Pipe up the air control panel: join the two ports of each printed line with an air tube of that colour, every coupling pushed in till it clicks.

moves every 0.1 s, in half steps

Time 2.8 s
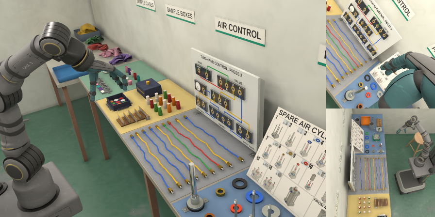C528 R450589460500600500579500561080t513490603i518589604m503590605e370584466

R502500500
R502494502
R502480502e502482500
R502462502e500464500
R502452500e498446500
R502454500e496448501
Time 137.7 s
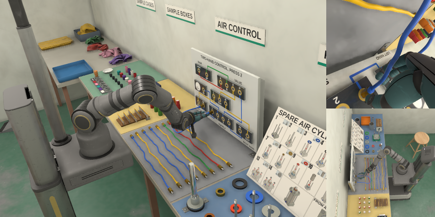C528 R526694595590510542457534584028t513522604i517562605m504564606e468615515

hold
Ri500497500m500496500
hold
R495494497499500504500
R481480490494500518500
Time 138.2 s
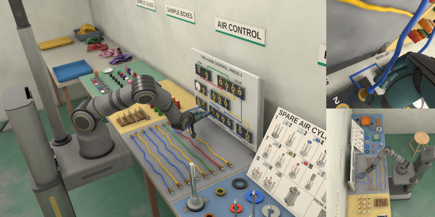C528 R526694594590511542457534584022t513522604i518557605m504557606e468615515

R463466481489502533500
R444454475490510547500
R435454473495522552500
R435464481508538549500
R442476488519548543500
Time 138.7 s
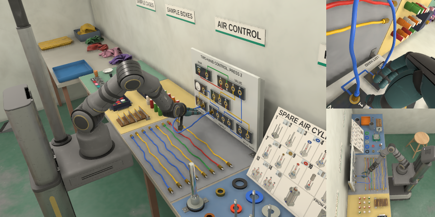C528 R515687590587540530459522588022t513522604i518557605m504556606e458600513

R450486494528558535500
R458492495532560528500
R460494496532562524500
R462494496533564522500
R462494496532564524500e488490531
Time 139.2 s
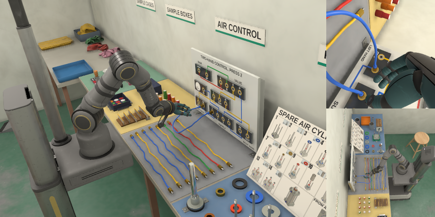C528 R506686588584553504498496600022t513522604i518557605m504556606e453593521

R462494496534564524500
R464496495534562524500
R464494495534562524500
R464494495532562524500
R464494495532564524500
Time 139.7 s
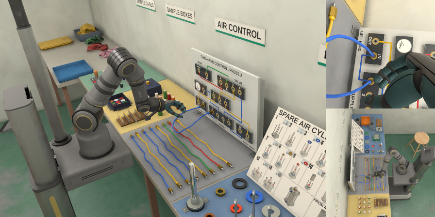C528 R498685586571569484542477588022t513522604i518557605m504556606e451592526

R466494493532564524500e500502518
R466494495534564524500e503504514
R466494493534562524500e504504509
R466494493534562524500e504504509
R464494493534562524500e504504507
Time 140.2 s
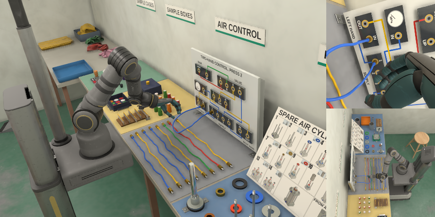C528 R490684585548584475579471554022t513522604i518557605m504556606e451592529

R466496493532564524500e505504503
R466494493532564524500e504504501
R465494491532562524500e504504497
R465494491534562524500e505502493
R465496491534562524500e506504491
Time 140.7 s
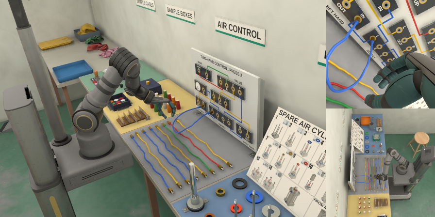C528 R483684584525595479596477513022t513522604i518557605m504556606e452593529

R467496491534564524500
R468498492531564522500
R469498496528566519500
R470500504524568515500
R472504512519570510500
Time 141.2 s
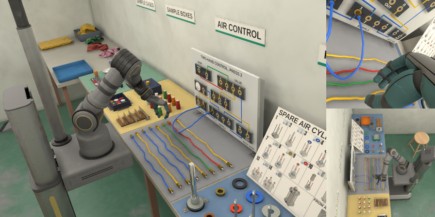C528 R475684583505600494593494465022t513522604i518557605m504556606e453594528

R475506519514572507500
R479508525509572504500e525538550
R482510530505574503500
R482510532502574502500
R482512532500574500500
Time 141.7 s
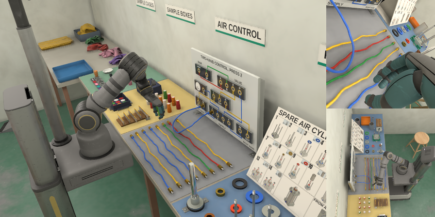C528 R470686589500600500560501420022t513522604i518557605m504556606e458601538

R483510534500574500500
R483512534500574500500
R483510534500574500500
R483512534500574500500
R483512534500574500500
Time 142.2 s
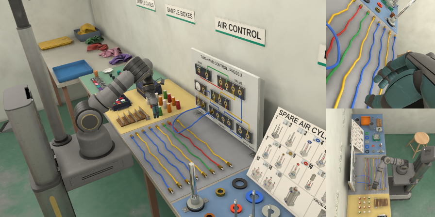C528 R466688596500600500511500401022t513522604i518557605m504556606e459609549

R483512534500574500500
R482514532500574500500
R482518530500574500500
R481522525500574500500
R480526523500574500500
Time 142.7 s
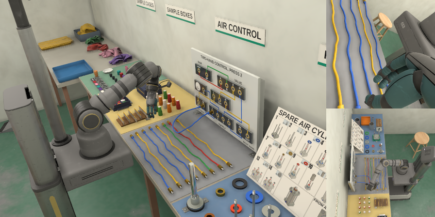C528 R462692603500600500460500408022t513522604i518557605m504556606e460617555

R477530519502574500500e517530494
R477534515502574500500
R476538513502572500500
R478536511500568502500e521526475
R481532508500558502500e521526475
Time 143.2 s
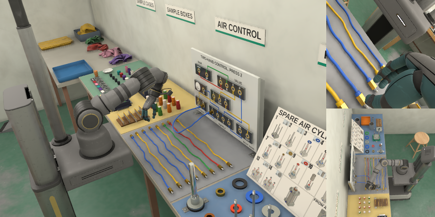C528 R457699606500600500420500439022t513522604i518557605m504556606e463622554

R485524507500544502500e517522476
R491514504500526500500
hold
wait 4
R502498498
R501498496
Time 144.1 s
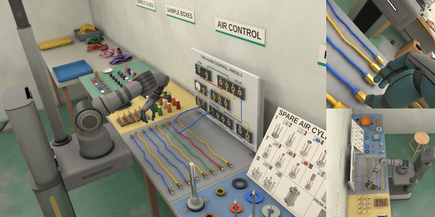C528 R456701607500600500412500452022t513522604i518557605m504556606e466625551

hold
hold
hold
R500520502499502496500
R500540502498504492500
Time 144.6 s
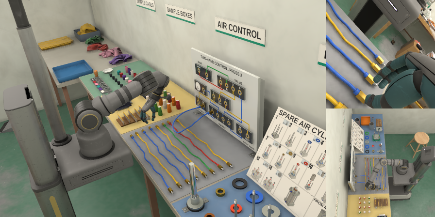C528 R456703607501600499412501453022t513522604i518557605m504556606e466625551

R501558504498506490500
R502560502498504490500
R502554500
R502542500
R500526498
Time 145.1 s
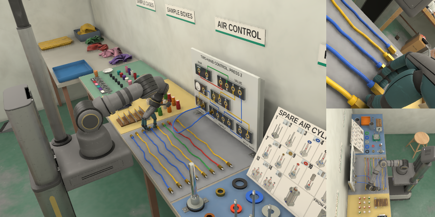C528 R456713607506600498411504455022t513522604i518557605m504556605e465630554

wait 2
Rm499502501
Rm499503501
hold
Rt500505500i500497501m500497501
hold
R504508501t500505500i500496500
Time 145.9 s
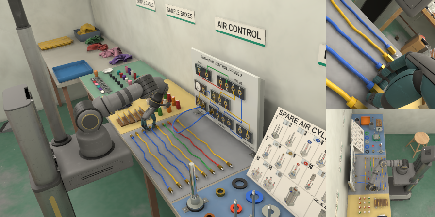C528 R455713607505600498411504454015t513526605i517554606m504553605e465630554

Rt500505500i500494500m500496500
Rt500503499i500496499m500499500
Rt501510497i500492498m500496499
Rt501516494i499487495m500495498
Rt501517494i499486495m500494498
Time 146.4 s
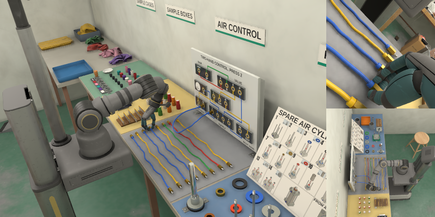C528 R455713607505600498411504454010t513530604i517553605m503553605e465630554

Ri499485495m500493497
hold
hold
R506486501i500487495
R508460500502504498500
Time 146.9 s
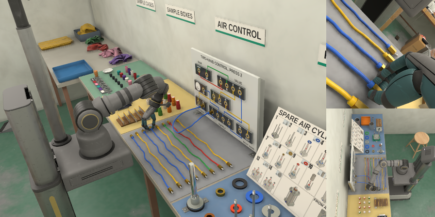C528 R456713607506600498411504455009t513529604i517551605m503551604e465630554

R520422496504516497500
R529396492507532494500e513446438
R544386487511546492500e516444419
R550386485512554489500e516454409
R554388486512556487500e508454412
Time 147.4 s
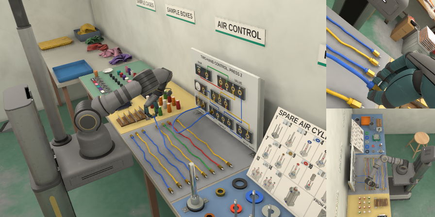C528 R463692606511599502403511479009t513529604i518550604m503551604e467620542

R554390486512558487500e505464415
R554394486512558489500e496460423
R556398486514558489500e493466428
R559406490512558487500e491470439
R562416495512558487500
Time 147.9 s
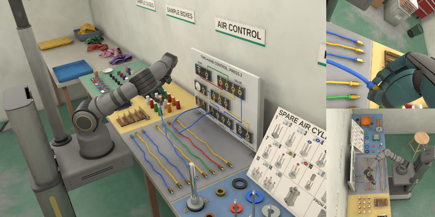C528 R474673604520598504403519517009t513529604i518550604m503551604e467612526

R570434502509558486500t502517493i499490497m500496499
R575452509509558484500
R583472515506556482500
R588488520506556480500
R596500527504556481500
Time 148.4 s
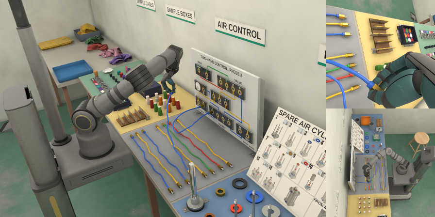C528 R491664606533595498423528557009t513530604i517551605m503551605e465608523

R601510532502558479500
R606516539500556482500
R608522545501554484500
R597522545502544489500
R580520538500534492500
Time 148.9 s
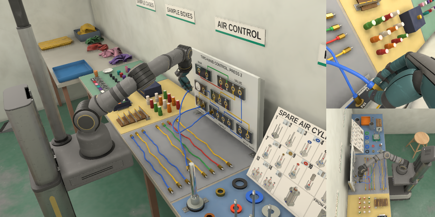C528 R512667614539591485452534581009t513530604i517551605m503551605e465611534

R552514524499520496500i500488496m501494498
hold
hold
R502500500
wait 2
R507508492
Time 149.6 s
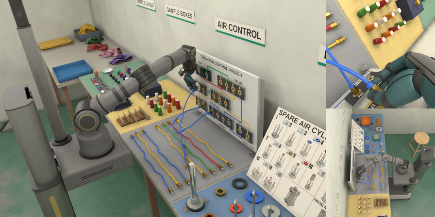C528 R517668616539590482458535584009t513529604i518551605m504551605e466615541

R514518487502498500500
R523524483
R527524484
R529516494
R527508502
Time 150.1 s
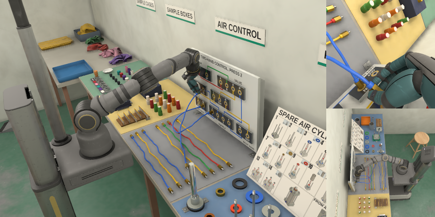C528 R521672614540590483457534584009t513529604i518551605m504551605e467618540

R520502506
hold
hold
hold
hold
Rt499513495i499490496m500497498
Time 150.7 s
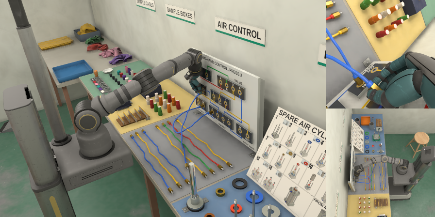C528 R523673615540590483457534584008t514529604i518551605m504550605e467620543

R502496500t499511496i499492497m500498499
R500492500t498509497i500493498
R500490500t498508497i500493498m500498499
R498488502t498507498
R498488502i500494498m500498499
